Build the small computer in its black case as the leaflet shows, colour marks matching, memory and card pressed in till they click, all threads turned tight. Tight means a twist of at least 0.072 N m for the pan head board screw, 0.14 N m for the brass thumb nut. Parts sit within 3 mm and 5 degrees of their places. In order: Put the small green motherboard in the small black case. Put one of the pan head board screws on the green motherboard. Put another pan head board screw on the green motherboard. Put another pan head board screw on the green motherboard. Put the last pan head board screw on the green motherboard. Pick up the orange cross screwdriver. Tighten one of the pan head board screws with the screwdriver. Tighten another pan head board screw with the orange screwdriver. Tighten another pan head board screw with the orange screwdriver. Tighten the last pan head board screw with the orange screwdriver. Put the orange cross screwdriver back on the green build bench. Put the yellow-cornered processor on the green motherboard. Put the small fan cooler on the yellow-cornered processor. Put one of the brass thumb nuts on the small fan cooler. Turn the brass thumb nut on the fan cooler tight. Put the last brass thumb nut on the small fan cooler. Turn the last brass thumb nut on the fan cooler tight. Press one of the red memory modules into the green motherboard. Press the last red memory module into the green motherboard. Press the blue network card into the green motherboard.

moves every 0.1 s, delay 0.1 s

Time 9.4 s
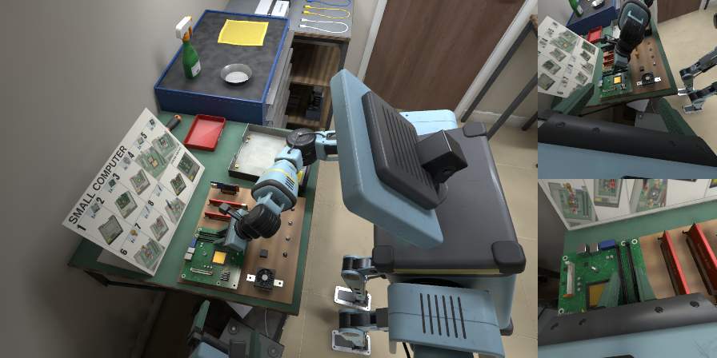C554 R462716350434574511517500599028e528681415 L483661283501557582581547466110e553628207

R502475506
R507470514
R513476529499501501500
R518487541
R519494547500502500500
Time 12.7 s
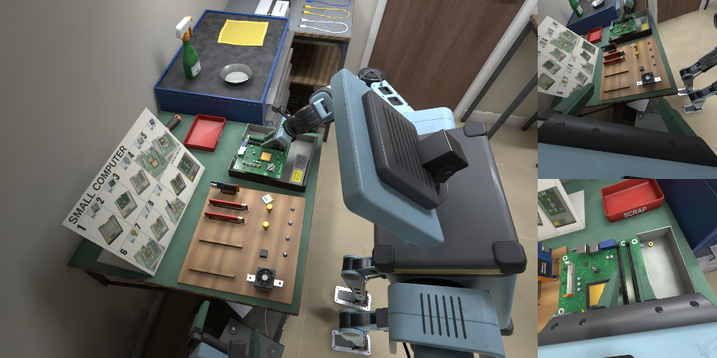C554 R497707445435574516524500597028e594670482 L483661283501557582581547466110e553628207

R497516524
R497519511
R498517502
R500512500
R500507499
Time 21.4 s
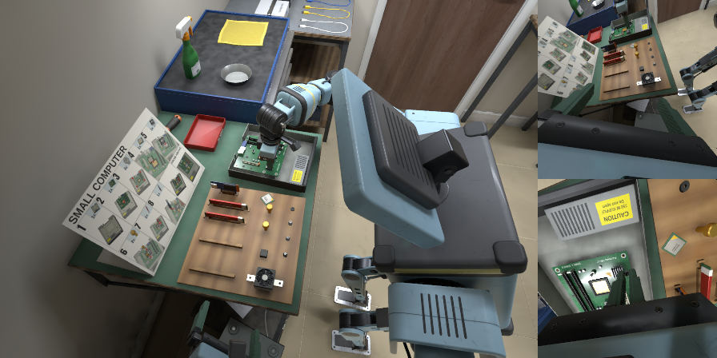C554 R501707421501600499475500403008e560664469 L483661283501557582581547466110e553628207

R478498546
R478498545
R478498545
R478498545
R478498544
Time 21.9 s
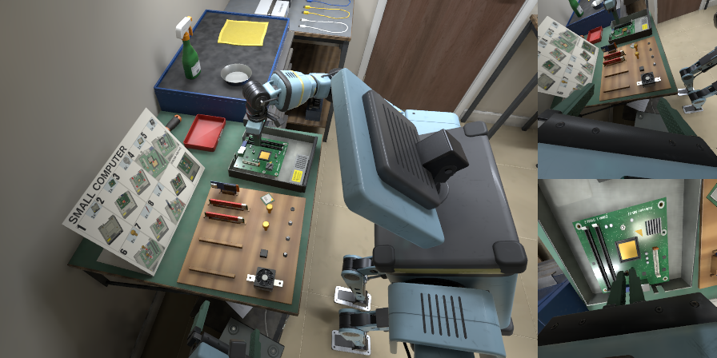C554 R489706446501600499475499403008e561663469 L483661283501557582581547466110e553628207

R479501542
R481505538
R488512525
R495516511
R498512502
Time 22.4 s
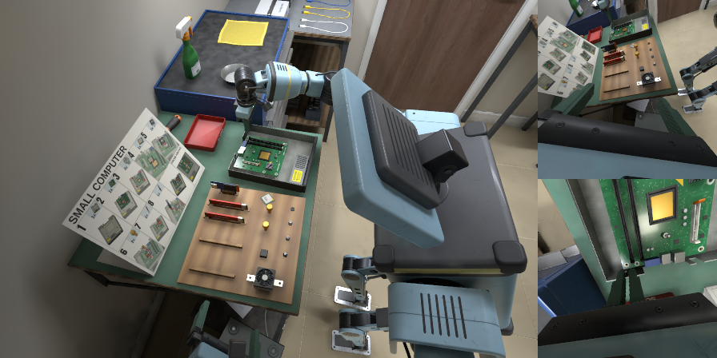C554 R481711462500600499475500403008e557664467 L483661283501557582581547466110e553628207

hold
hold
hold
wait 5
R500502500
R500504499500501500500
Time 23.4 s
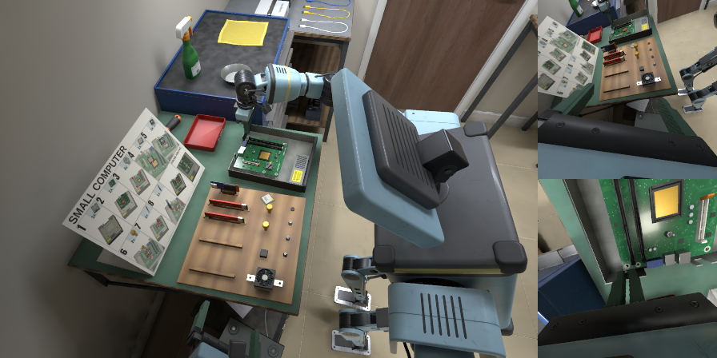C554 R481712462500600500475500403008e557664467 L483661283501557582581547466110e553628207

R500507499
R500508500
R500507500
R499505500
hold
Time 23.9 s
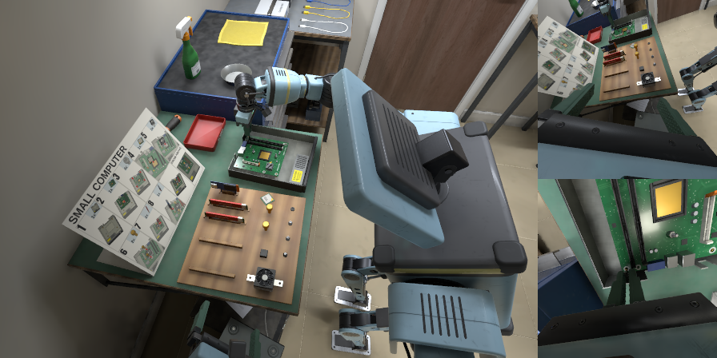C554 R481715462500600500474500403008e557666467 L483661283501557582581547466110e553628207

hold
hold
R500501500
R500503500
R500504500
R500504500
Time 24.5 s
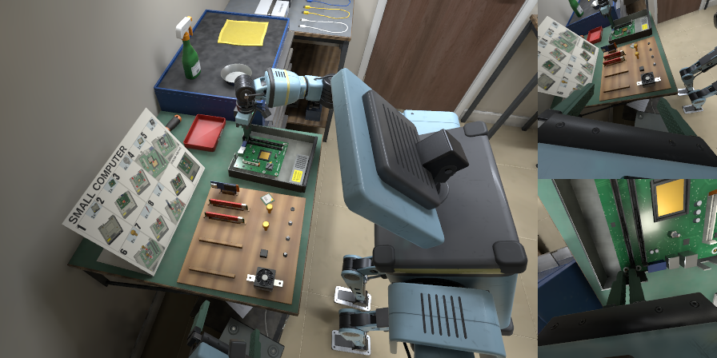C554 R480717462500600500474500403008e557666466 L483661283501557582581547466110e553628207

R500505500
R500505500
R500504500
R500504500
R500503500
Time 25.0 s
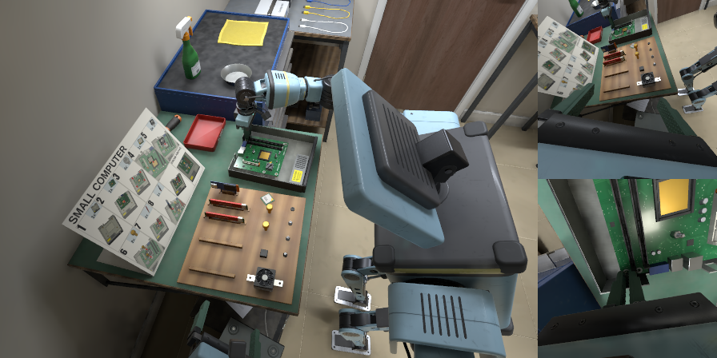C554 R480719462500600500474500403008e557667466 L483661283501557582581547466110e553628207

hold
hold
R500501499500500500510
R500501499500500500505
hold
hold
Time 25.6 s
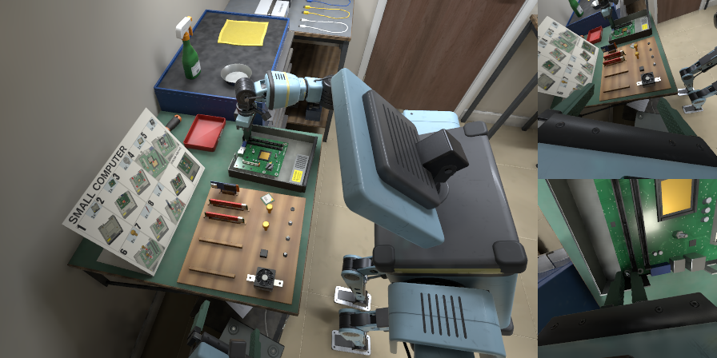C554 R481719462500600500475500403012e557667467 L483661283501557582581547466110e553628207

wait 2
R500486500
R501471498
R505466487
R511472474e504488504
R516485462e508493506
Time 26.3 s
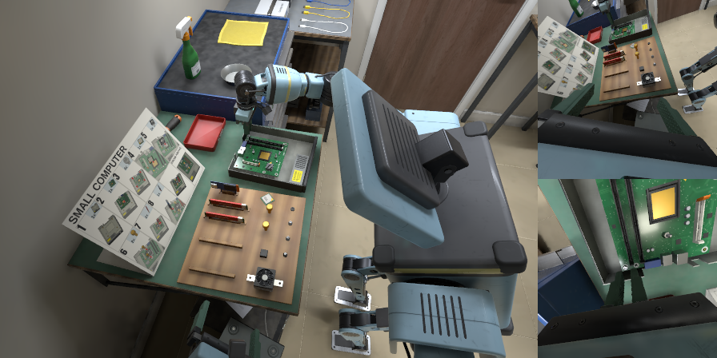C554 R482708458500600500475500403013e558662468 L483661283501557582581547466110e553628207

R519496454 L500500500
R520501450
R520501449500500500503
R521502449
R521502449
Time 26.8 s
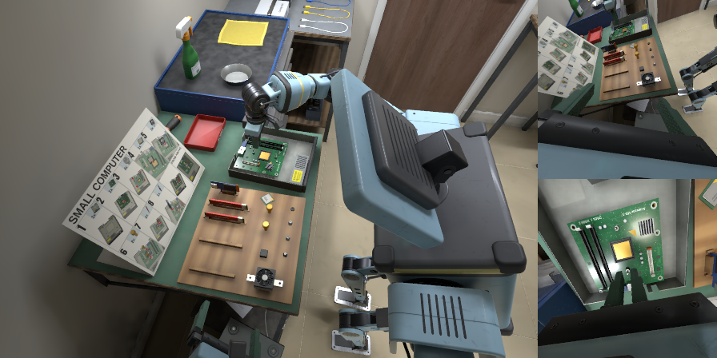C554 R493706432499600501475501403016e559663468 L483661283501557582581547466110e553628207

R520501449
R520501449499500499500
R520501449
R520502449e482499485
R520502450
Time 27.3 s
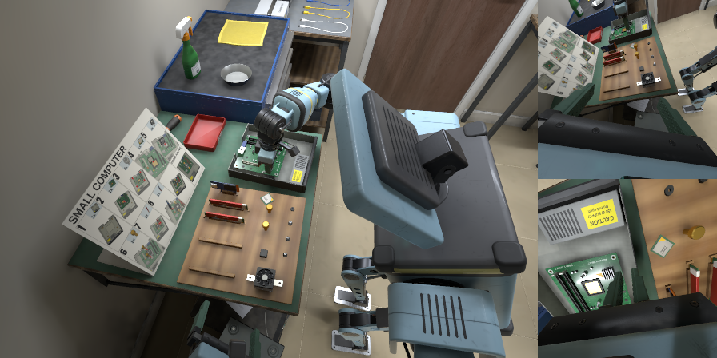C554 R504707405500600501475501403016e552664462 L483661283501557582581547466110e553628207

R520501449
R520501449
R520502450499500500503
R520504451
R518507455
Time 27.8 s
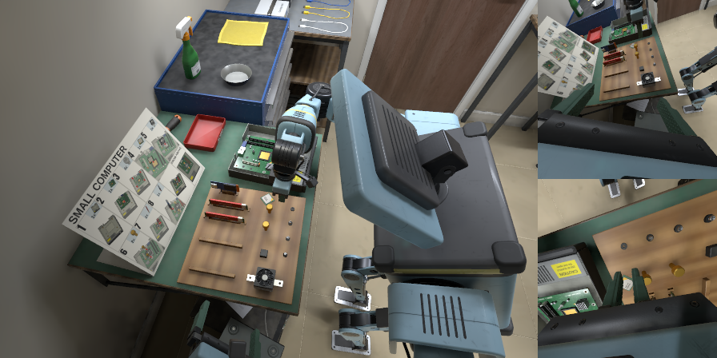C554 R516707378500600500475500403019e539665447 L483661283501557582581547466110e553628207

R512513470
R505518487
R502513497
hold
hold
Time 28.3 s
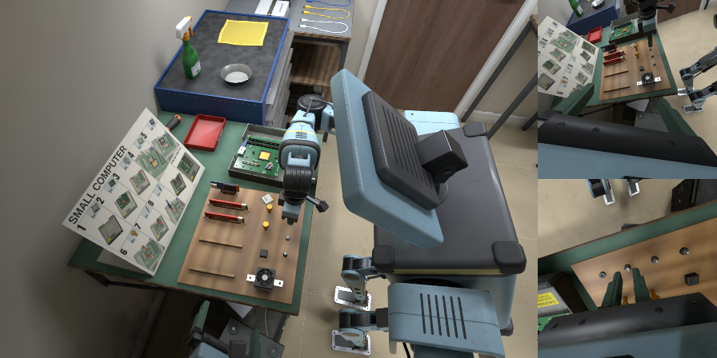C554 R520714367500600500475500403019e536669441 L483661283501557582581547466110e553628207

hold
hold
hold
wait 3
R499506500500500500497
R499511500
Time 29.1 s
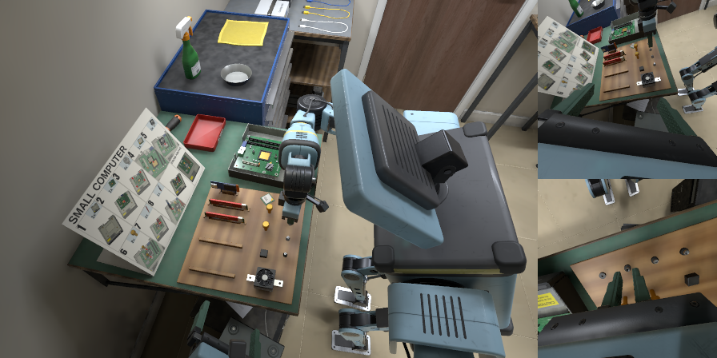C554 R520714367500600500475500403018e536669442 L483661283501557582581547466110e553628207

R499513500
R499511500
R500508500
R500505500
R500503500
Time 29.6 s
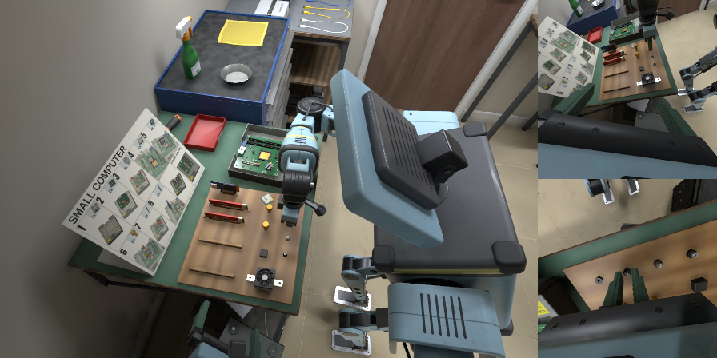C554 R520719367500600500475500403016e536672442 L483661283501557582581547466110e553628207

hold
hold
R500500500500500500484
hold
hold
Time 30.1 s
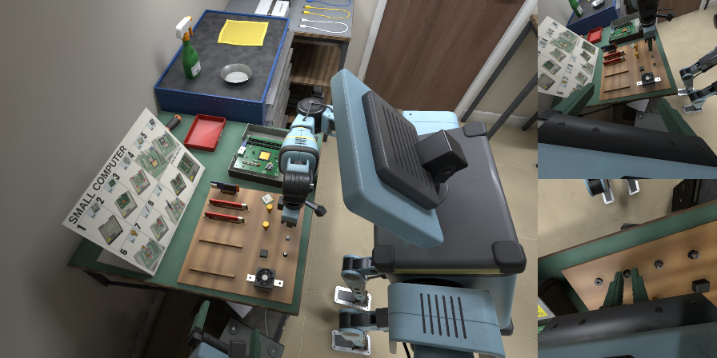C554 R520720367500600500475500403008e536672442 L483661283501557582581547466110e553628207

hold
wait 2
R500493500
R499485501
R495476506e500483503
R489471514
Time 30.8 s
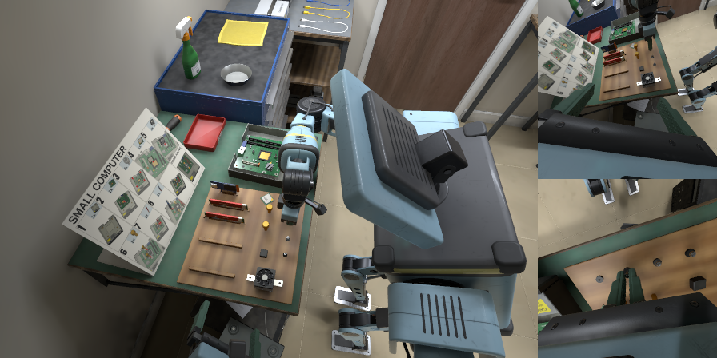C554 R519716367500600500475500403008e536668442 L483661283501557582581547466110e553628207

R479479527
R471490537
R467496542
R466497542
R466497542
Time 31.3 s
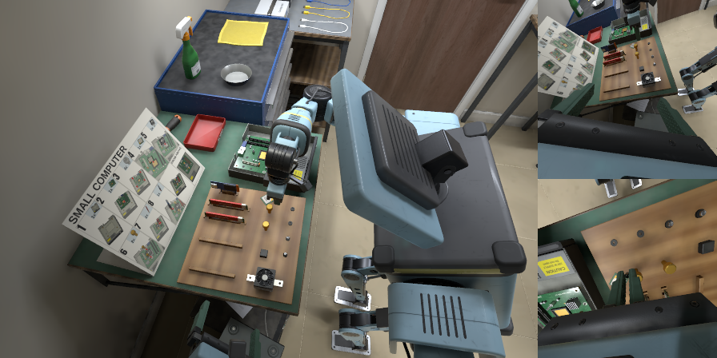C554 R506708384500600500475500403008e542665452 L483661283501557582581547466110e553628207

R466497542
R466497542
R466497542
R467497542
R467498541
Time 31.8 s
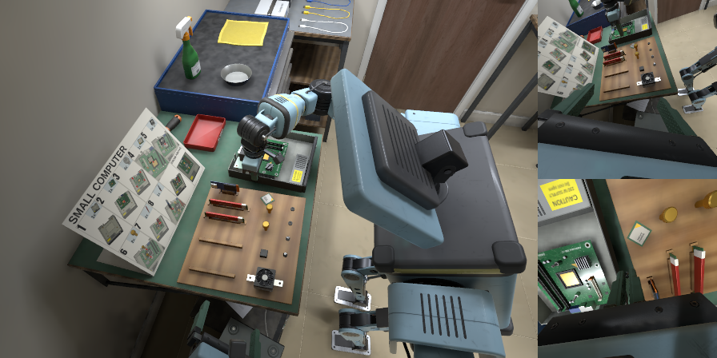C554 R487706407501600499475499403008e545663456 L483661283501557582581547466110e553628207

R467500541
R470504537
R480511525
R490517511
R496513502
